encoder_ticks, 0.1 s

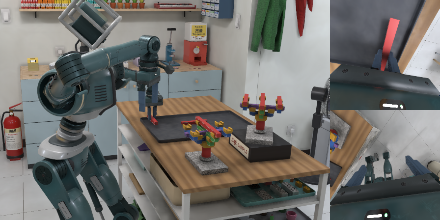R joints 128 45 -100 110 -59 98 -115, 378 -175 1143, 0 0 -100, 0 -100 0, 110. L joints 98 136 -114 118 76 -76 -68, 119 551 839, 0 0 -100, -80 -61 0, 17. Torso joints 385. Base. Camera 885 -1493 1551, -31 91 -29, 95 33 2
3504,2562,916,3298,1376,3160,735,110,3162,3596,748,3393,2911,1180,1278,17,385,0,0,2048

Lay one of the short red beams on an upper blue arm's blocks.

3503,2562,915,3299,1375,3159,735,110,3166,3586,798,3457,2929,1119,1340,13,386,0,0,2048
